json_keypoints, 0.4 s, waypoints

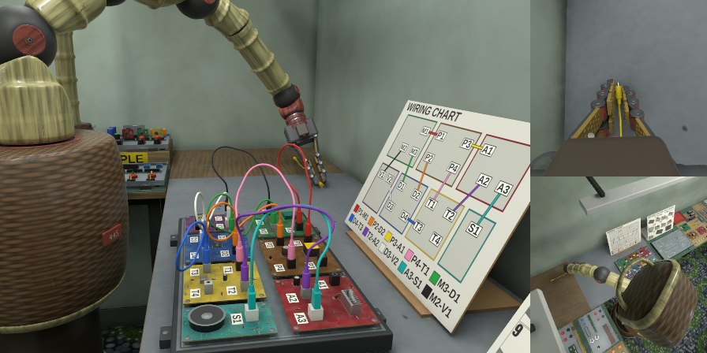R 541 534 824, 45 -35 -82, -87 -38 -31, 11. Base. Camera 711 -701 1160, -25 93 -26, 96 26 1
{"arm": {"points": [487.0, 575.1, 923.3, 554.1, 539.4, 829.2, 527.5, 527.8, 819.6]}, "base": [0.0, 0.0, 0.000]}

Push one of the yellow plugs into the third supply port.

{"arm": {"points": [479.7, 608.9, 1074.5, 539.1, 571.4, 976.2, 514.3, 560.8, 969.2]}}
